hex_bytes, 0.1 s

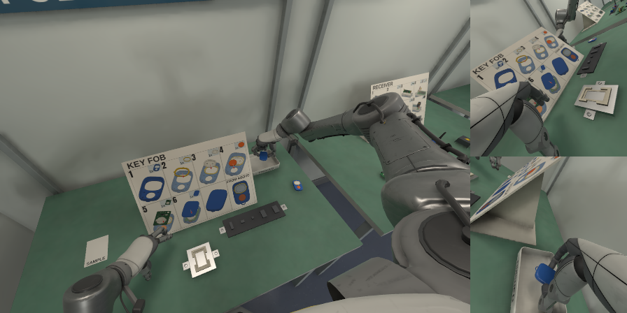R 135 668 647, 0 100 0, -99 0 15, 19, tips 16 27 122, 17 76 124, 7 48 69, -11 45 62. L -237 659 206, 5 98 20, -23 20 -95, 104, tips 9 10 133, 26 -113 135, 6 -113 135, -10 -43 72. Base. Camera 1523, 0 72 69, 100 0 0

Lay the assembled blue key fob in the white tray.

8007F9825800800800F628008008008008008008008008008008008007F48327A281D81884B000800800800800800800800800800800800800800800800
